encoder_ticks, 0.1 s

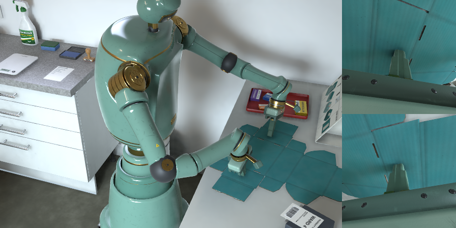R joints 50 35 -59 100 87 -91 92, 474 -120 17, 8 33 -94, -21 -92 -34, 0. L joints 55 29 -51 76 100 -103 53, 535 166 17, -6 -32 -94, -20 -92 33, 0. Torso joints 303. Base. Camera 666 -1429 1153, -29 78 -55, 94 33 -2
2613,2451,1377,3188,3040,1015,3089,0,2675,2374,1467,2910,3189,880,2647,0,303,0,0,2048

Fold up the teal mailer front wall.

2606,2464,1377,3197,3055,1015,3059,0,2644,2406,1460,2985,3181,894,2704,0,303,0,0,2048
